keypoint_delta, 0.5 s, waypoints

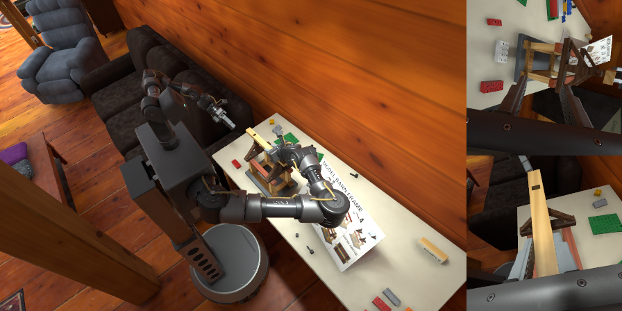R -17 1029 838, -46 57 68, 83 -1 56, 28. L -217 1104 1094, 63 57 -52, 28 -80 -54, 49. Base. Camera 2105, -15 77 62, 98 19 0

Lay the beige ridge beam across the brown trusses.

R501514498522499516477499485 L500501500500500499500500499 B500500500
